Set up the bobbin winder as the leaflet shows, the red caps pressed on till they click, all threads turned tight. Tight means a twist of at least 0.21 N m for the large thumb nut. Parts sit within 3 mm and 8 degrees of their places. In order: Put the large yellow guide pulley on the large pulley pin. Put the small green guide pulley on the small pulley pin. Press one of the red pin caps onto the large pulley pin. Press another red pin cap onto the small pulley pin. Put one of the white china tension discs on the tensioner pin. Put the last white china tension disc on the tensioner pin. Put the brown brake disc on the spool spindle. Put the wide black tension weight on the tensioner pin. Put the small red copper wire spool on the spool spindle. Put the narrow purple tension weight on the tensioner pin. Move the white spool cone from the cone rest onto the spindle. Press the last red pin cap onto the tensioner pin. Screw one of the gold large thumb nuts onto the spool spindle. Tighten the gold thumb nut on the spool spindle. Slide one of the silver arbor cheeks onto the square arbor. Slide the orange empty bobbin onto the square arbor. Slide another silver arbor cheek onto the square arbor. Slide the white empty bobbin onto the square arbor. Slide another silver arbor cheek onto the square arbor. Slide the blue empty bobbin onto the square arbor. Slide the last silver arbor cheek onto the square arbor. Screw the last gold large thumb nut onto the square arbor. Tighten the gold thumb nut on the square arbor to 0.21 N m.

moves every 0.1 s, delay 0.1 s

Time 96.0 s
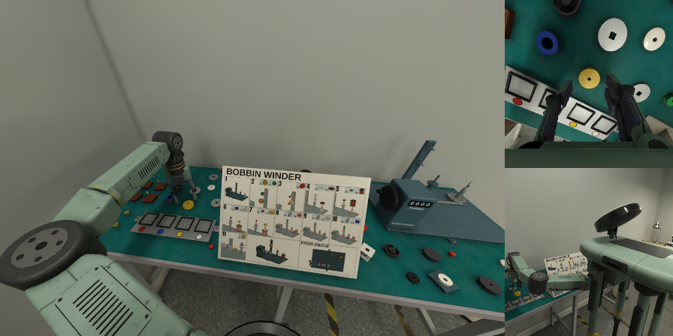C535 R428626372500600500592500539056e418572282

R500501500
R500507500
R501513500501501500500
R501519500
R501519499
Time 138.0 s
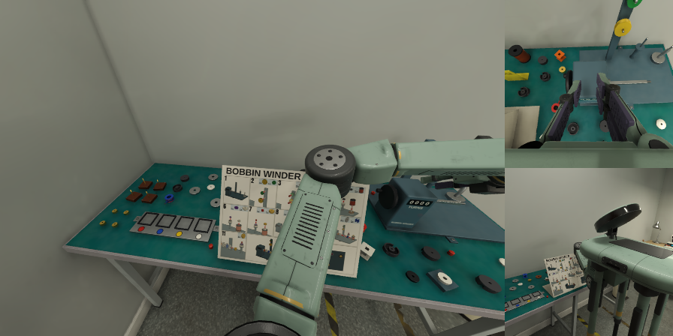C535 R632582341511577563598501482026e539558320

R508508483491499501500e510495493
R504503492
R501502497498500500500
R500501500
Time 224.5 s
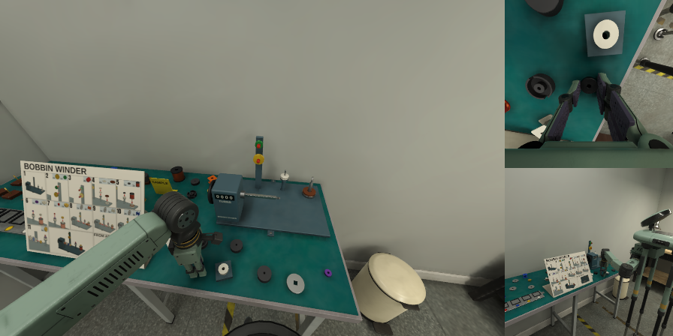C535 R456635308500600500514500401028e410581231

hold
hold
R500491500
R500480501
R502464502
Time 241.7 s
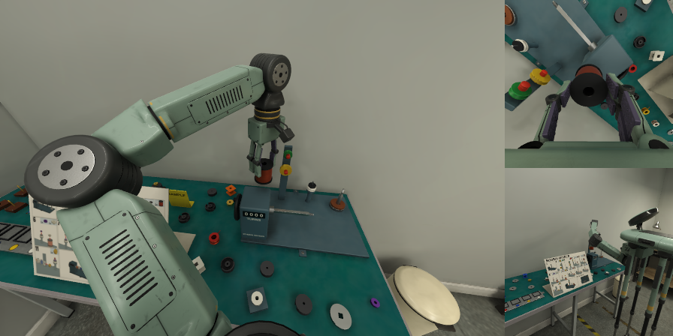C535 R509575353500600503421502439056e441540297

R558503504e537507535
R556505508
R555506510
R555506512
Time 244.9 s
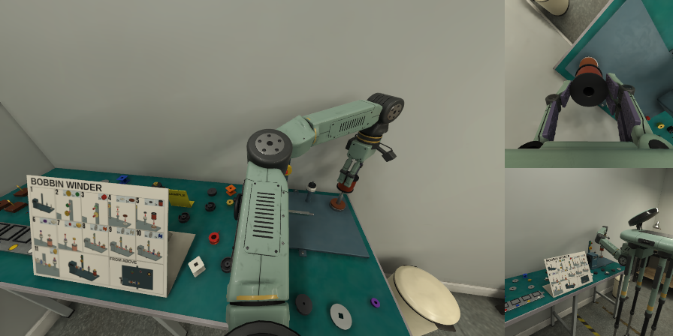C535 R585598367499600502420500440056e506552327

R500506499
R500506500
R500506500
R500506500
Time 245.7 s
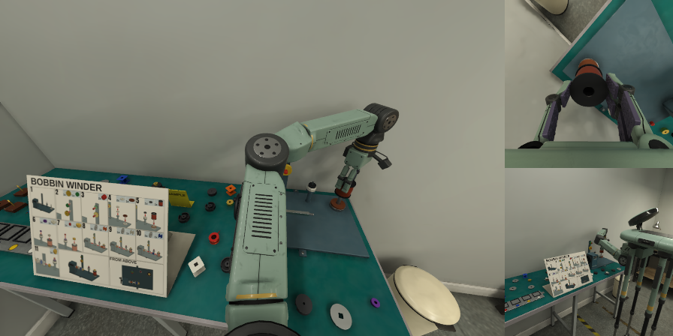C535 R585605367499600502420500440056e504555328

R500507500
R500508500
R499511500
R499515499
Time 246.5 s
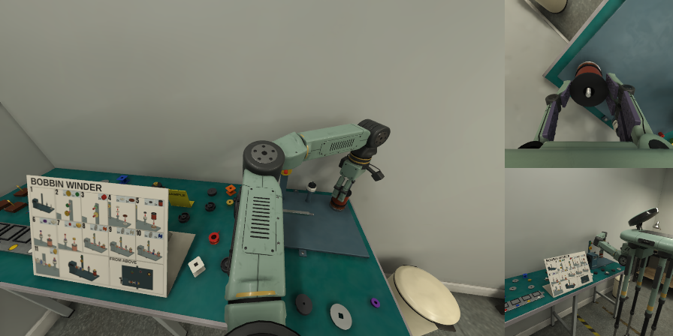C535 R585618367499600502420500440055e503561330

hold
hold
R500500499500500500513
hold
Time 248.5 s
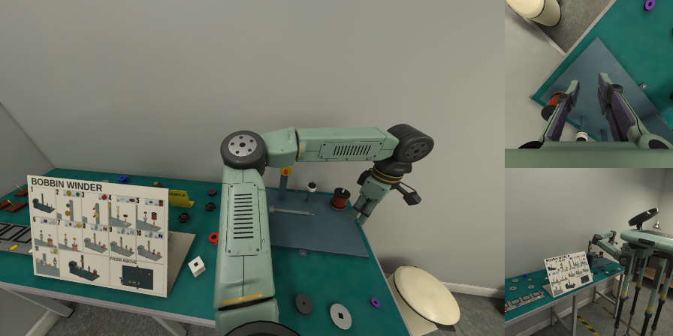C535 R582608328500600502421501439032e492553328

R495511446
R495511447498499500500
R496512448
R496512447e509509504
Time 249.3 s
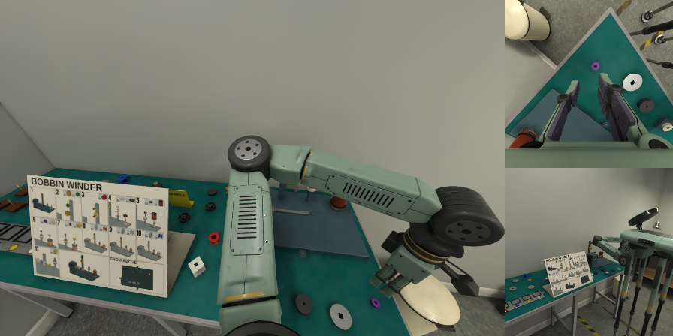C535 R578620288500600501421501438032e498557329

R499519492
R500511498
hold
hold
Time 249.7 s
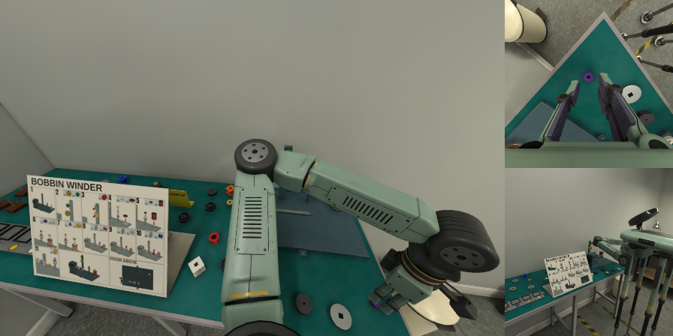C535 R578626286500600500421500438032e499559330

R500499501
R500501501
R500507501
R500514500
R500519500
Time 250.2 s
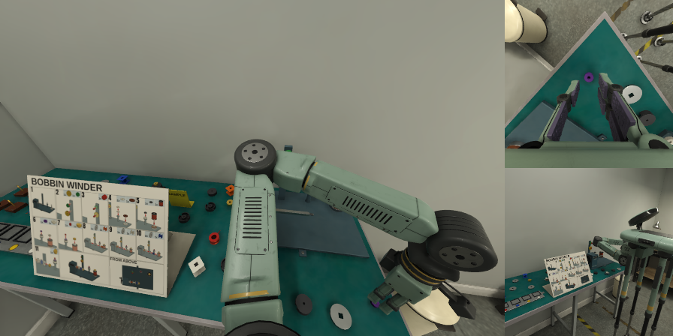C535 R578627286500600500421500438032e499560330

R500520500
R500517500499500499500
R500512500
R500505500500500500500
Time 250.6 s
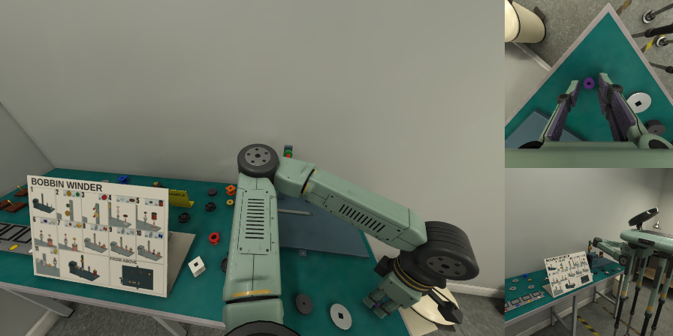C535 R578634286500600500421500438032e500563331

R500501500
hold
R500500500500500500478
R500500500
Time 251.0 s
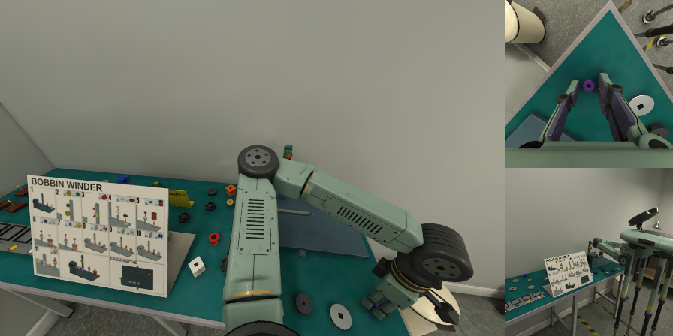C535 R578636286500600500421500438032e500564331

hold
hold
hold
hold
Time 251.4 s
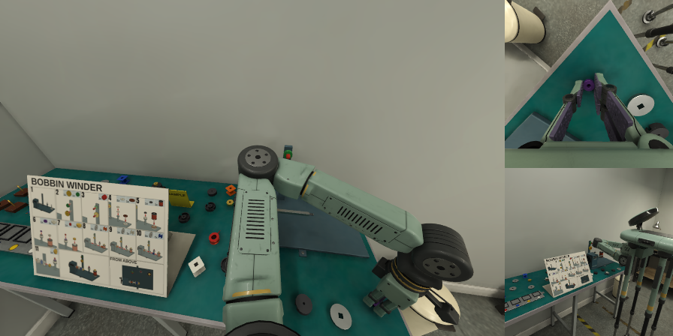C535 R578636286500600500421500438018e500564331

hold
hold
hold
hold
R500491500
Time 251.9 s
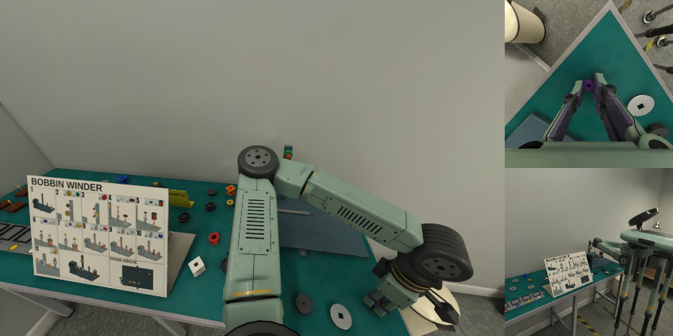C535 R578636286500600500421500438017e500564331

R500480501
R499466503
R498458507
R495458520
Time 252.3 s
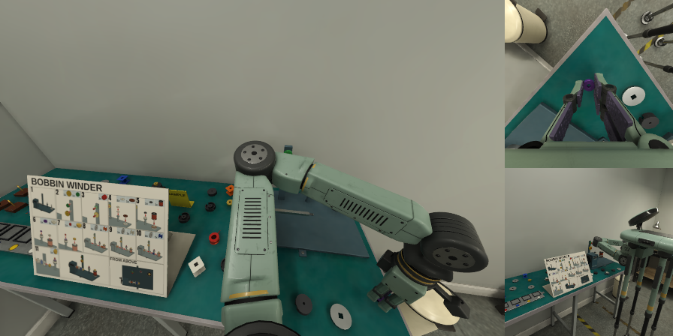C535 R578626287501600500421500438017e499560330

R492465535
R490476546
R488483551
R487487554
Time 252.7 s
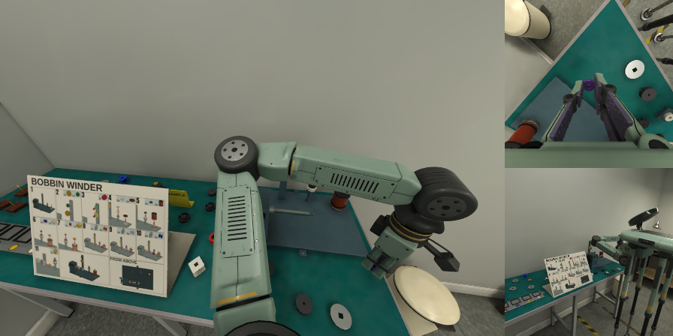C535 R574612304500600499421500438017e486557328

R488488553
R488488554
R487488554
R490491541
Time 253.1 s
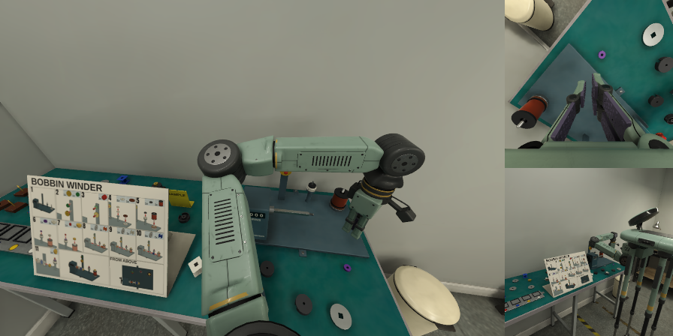C535 R569607324501600499421500438010e480558328

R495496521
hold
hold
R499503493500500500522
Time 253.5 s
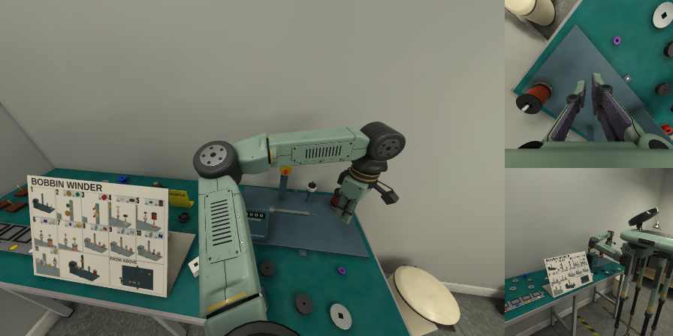C535 R567606332500600499421500438010e478558327

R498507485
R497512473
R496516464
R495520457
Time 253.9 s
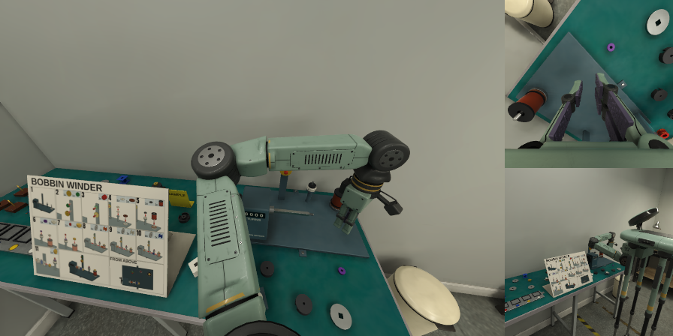C535 R566610322500600500421500438030e476559327

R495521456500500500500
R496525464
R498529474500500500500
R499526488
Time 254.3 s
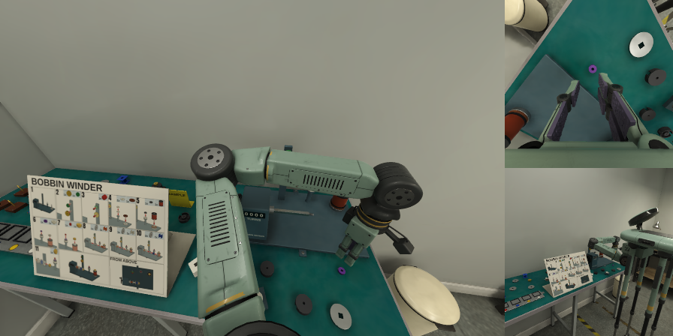C535 R564619308500600500421500438032e476560327

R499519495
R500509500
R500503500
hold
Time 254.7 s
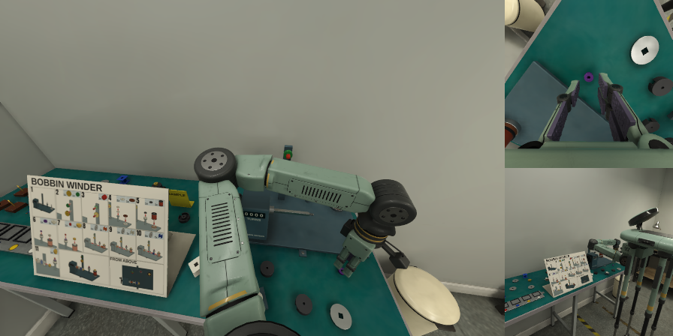C535 R564626306500600500421500438032e476563328

hold
R500507500
R500514500
R500519500
R500520500
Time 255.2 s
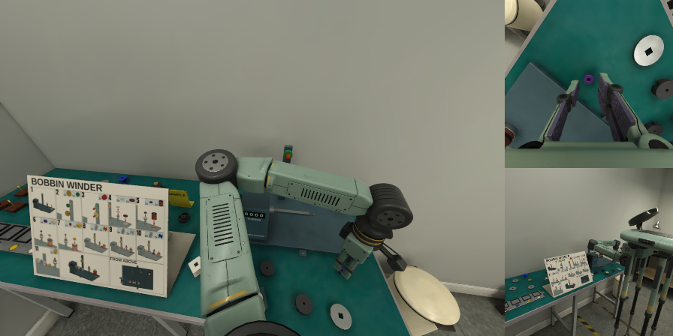C535 R564629306500600500421500438032e477565329

R500517499
R500512500
R500506500
hold
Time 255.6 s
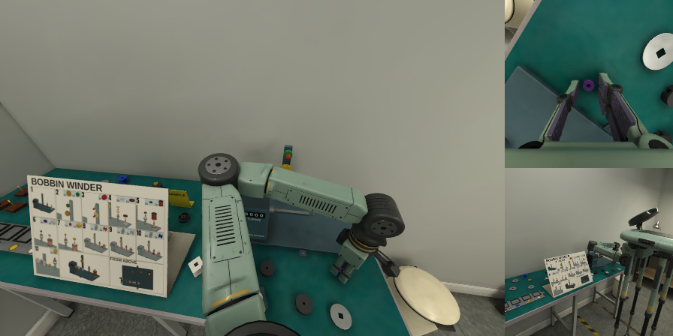C535 R564636305500600500421500438032e477568329

hold
R500499500500500500478
hold
hold
hold
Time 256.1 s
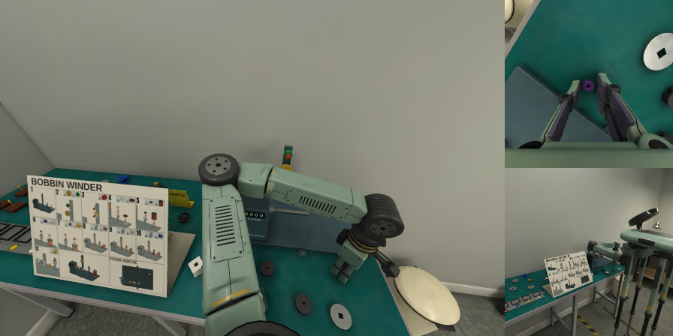C535 R564636305500600500421500438021e477568329

hold
hold
hold
hold
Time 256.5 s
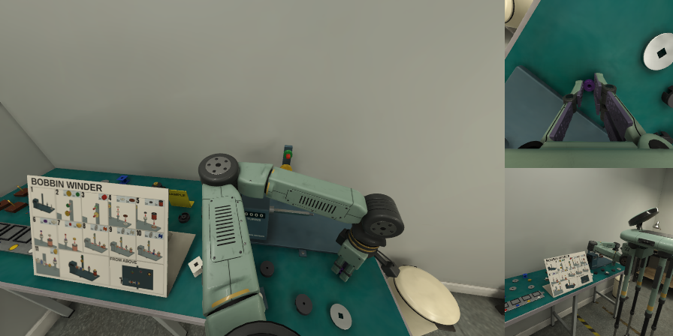C535 R564636305500600500421500438017e477568329

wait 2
R500491500
R500480500
R500465503
R499455508
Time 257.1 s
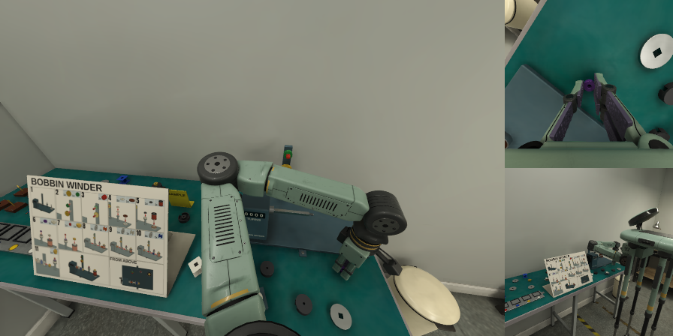C535 R564630305500600500421500438017e476564329

R499457522
R498464536
R497473548
R496479553500500501500
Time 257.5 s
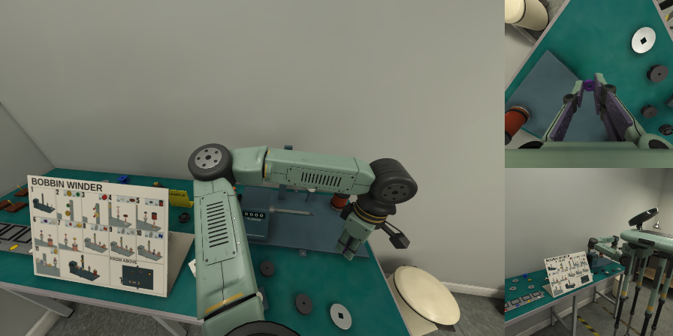C535 R564613316500600500421500438017e473559326

R495484555
R495485555
R494485555
R494484554501501500500
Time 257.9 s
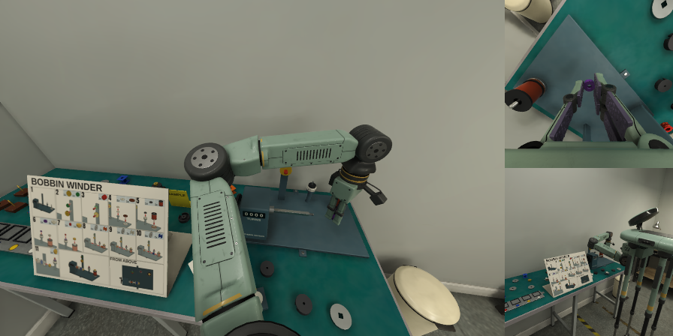C535 R562606339500600499421499438017e474559326

R494484555
R494485554
R494485553
R494487548
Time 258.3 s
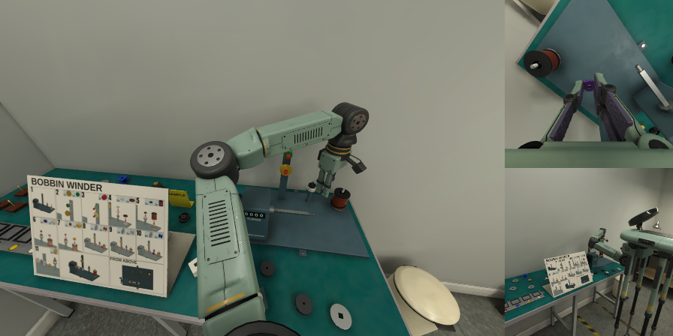C535 R559600358500600499421499439017e477558327

R496490537
R497493525
R499497512501501501500
hold
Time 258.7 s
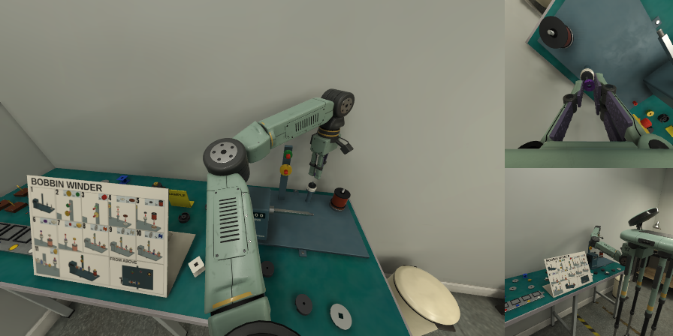C535 R557596374500600499421499439017e483557328

hold
hold
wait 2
R501501500
hold
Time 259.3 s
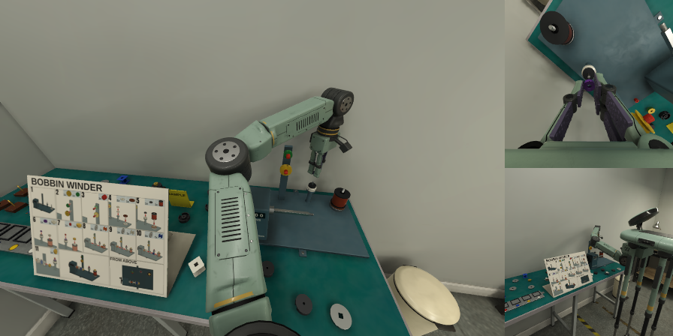C535 R557596375499600500420499440017e484557328

hold
hold
R500508500
R500515500501500499500
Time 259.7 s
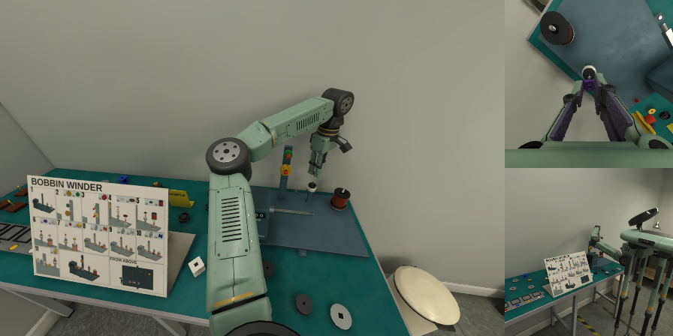C535 R558596375499600500420499440017e484557328

R499517500
R499513500
R500511500
R500510500
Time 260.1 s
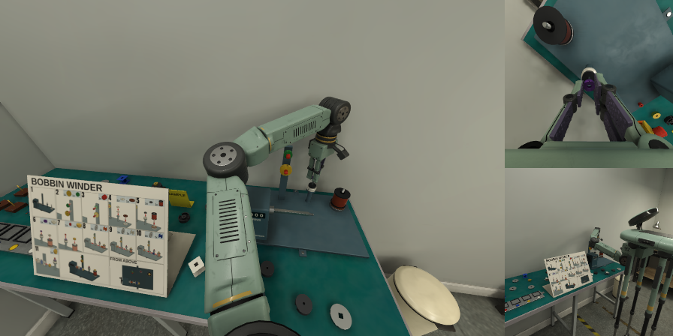C535 R557602375500600500420500440017e482560329

R500509500
R500509500
R500511500
R500513500
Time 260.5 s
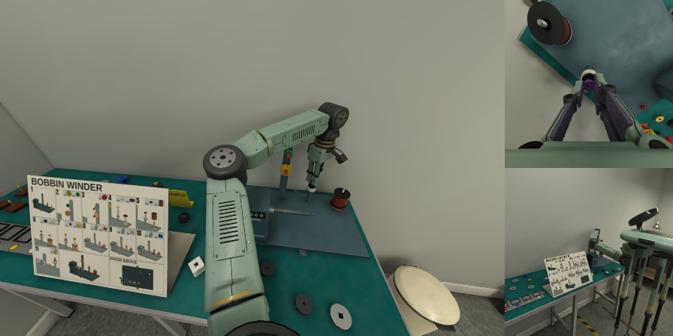C535 R557606375500600500420500440017e481562329

R500509500
hold
hold
R500500500500500500514
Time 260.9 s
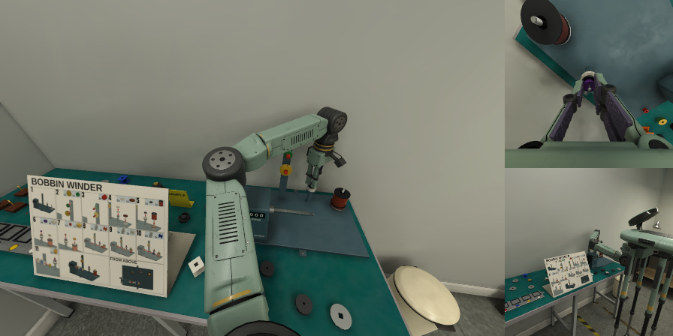C535 R557609375500600500420500440017e481564329

hold
hold
hold
hold
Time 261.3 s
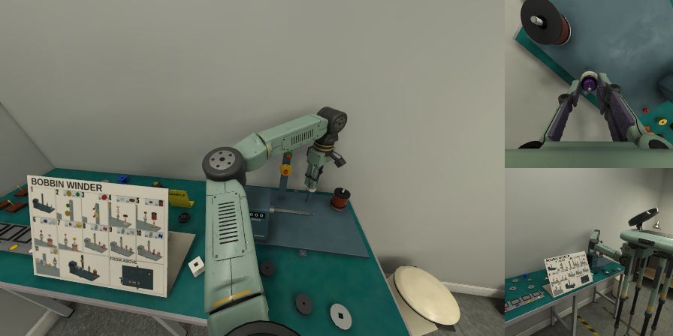C535 R557609375500600500420500440031e481564329

hold
R500499500500500500511
R500493500
R500486500
R500478500
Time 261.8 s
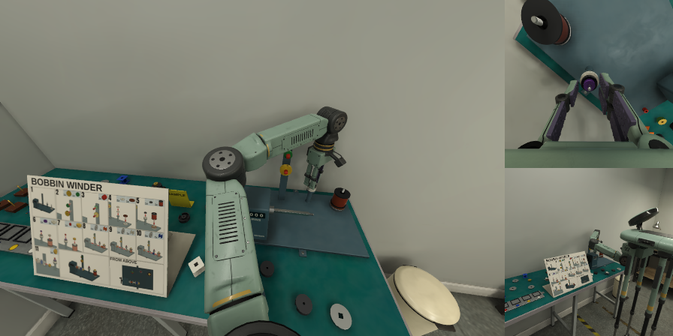C535 R557607375500600500420500440042e481562329

R500474500
R500477500
R500484500
R500492500
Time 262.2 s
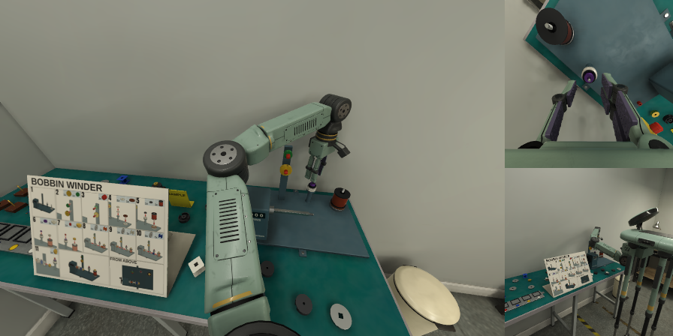C535 R557598375500600501420500440042e483558328

hold
R500500500
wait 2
B499496500
B497490500
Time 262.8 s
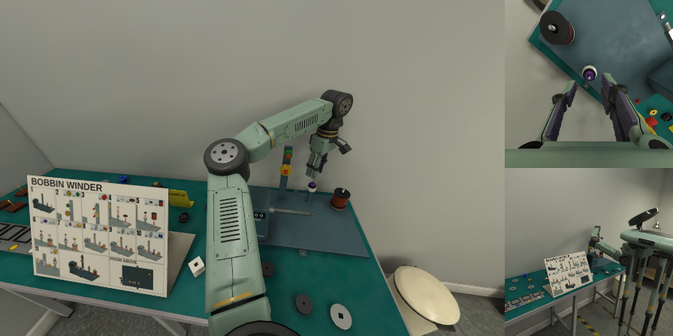C535 R557597375500600500420500440042e483557328

B495483500
B494476500
B492470500
B491465500
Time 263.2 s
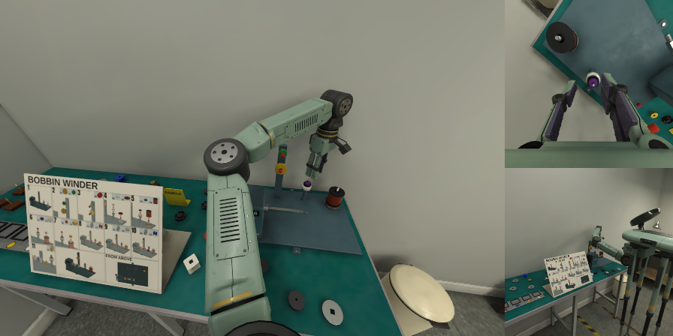C535 R558597375500600500420501440042e485557327

B489461500
B489459500
B488457500
B489458500
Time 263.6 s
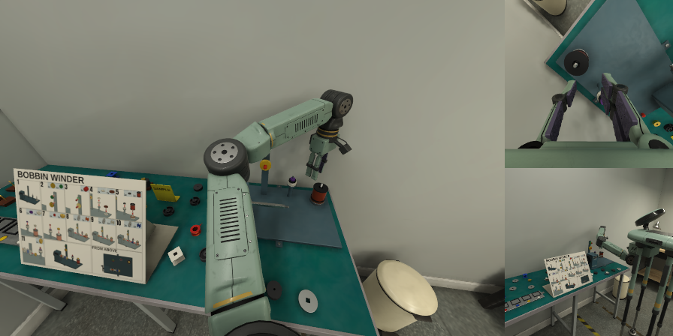C535 R557597375500600500420500440042e485557327

B489460500
B490464501
B491467501
B493472500
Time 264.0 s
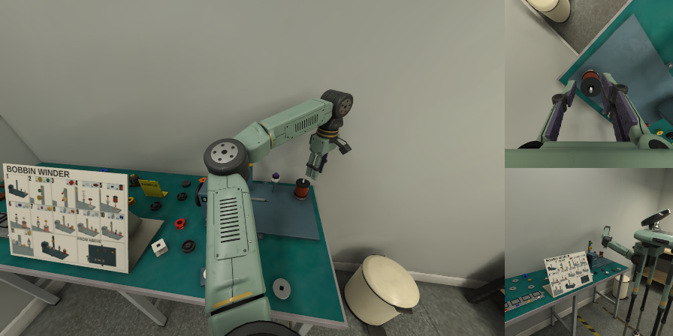C535 R557597375500600500420500440042e484557328

B494477500
B496485500
B498492500
hold
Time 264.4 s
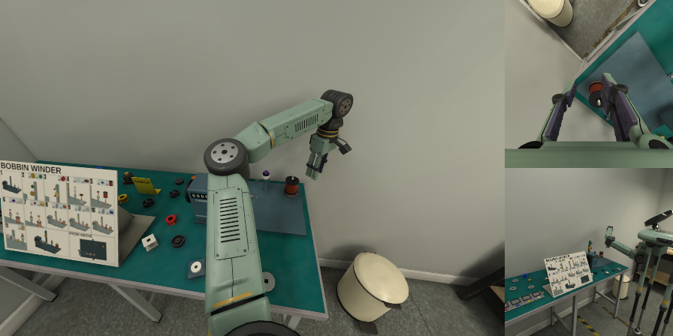C535 R557597375500600501420500440042e483557328

hold
hold
hold
R499500499
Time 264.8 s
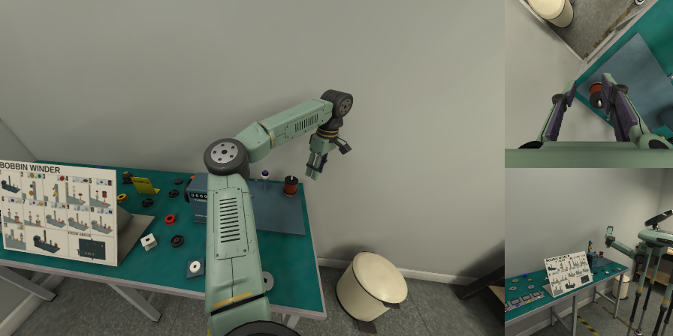C535 R557597375500600500420500440042e483557328

R493502495
R484503490
R472505482
R463507476
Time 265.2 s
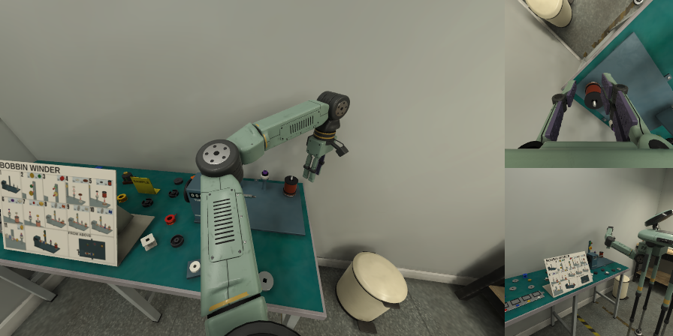C535 R551598371500600501420501440042e475558326

R457508472
R455509471
R454509470499500501500
R454509470e454498471
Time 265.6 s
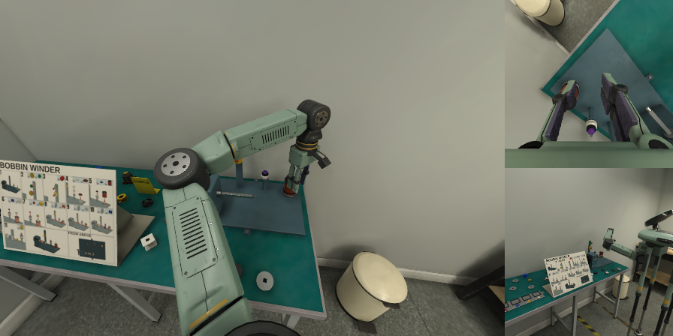C535 R533602359500600501420501440042e455560318

R454508470e456490465
R454508470e457495463
R454509471
R455509471
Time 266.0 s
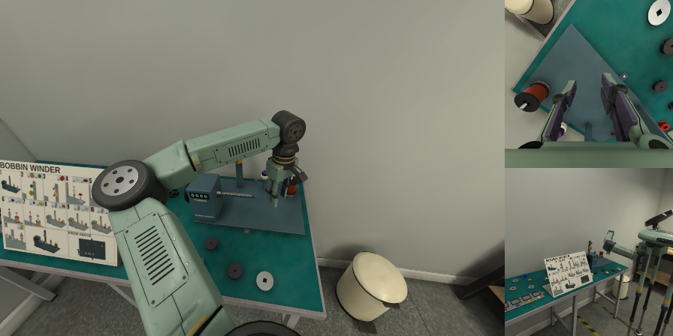C535 R514605347500600501420500440042e436559303

R454509470
R454509470499499500500
R454509471e468504449
R454509471e473496444
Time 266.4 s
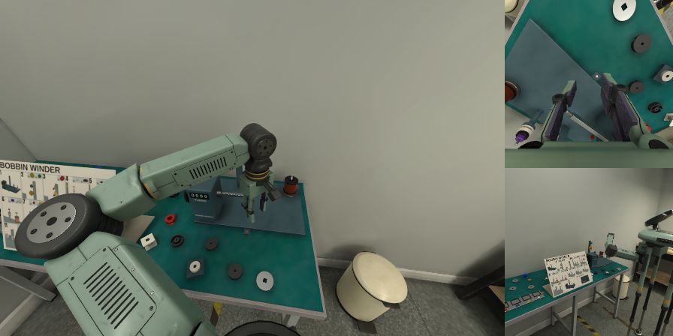C535 R495609335500600501421501439042e421563285

R453509470e476500442
R454509470
R455509471
R454509470e487508438
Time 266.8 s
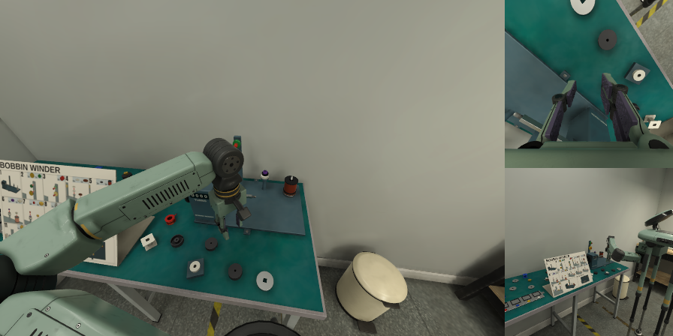C535 R476613322500600501421500439042e412567260

R454509470e494498435
R455510471e498504439
R460517475e499516448
R469522480
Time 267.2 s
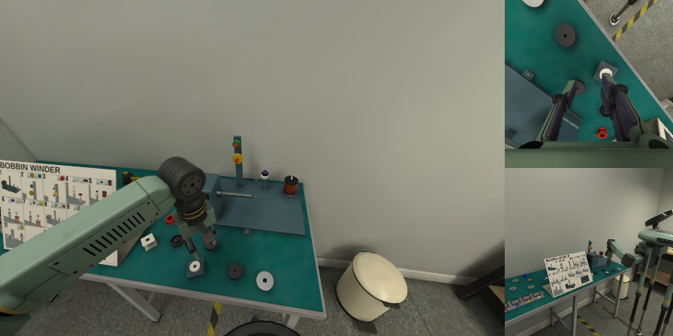C535 R458618311500600501421501439042e410570235

R481523488
R492519495
R498512499
hold
